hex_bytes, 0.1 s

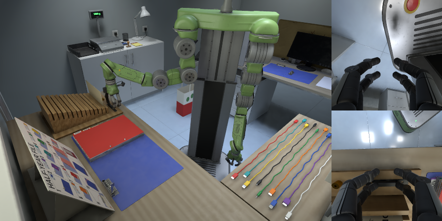R -323 688 1109, -1 100 -1, 64 0 -77, 30, tips 19 -23 145, 18 24 145, -18 28 146, -18 -28 146. L 527 1171 1083, 19 94 30, -87 2 49, 29, tips 18 23 146, 18 -22 147, -18 -22 147, -18 22 147. Base. Camera 1576, 1 55 84, 100 -1 0

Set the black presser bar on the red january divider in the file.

802804801800800800B72800800800800800800800800800800800800800800800800800800C45800800800800800800800800800800800800800800800
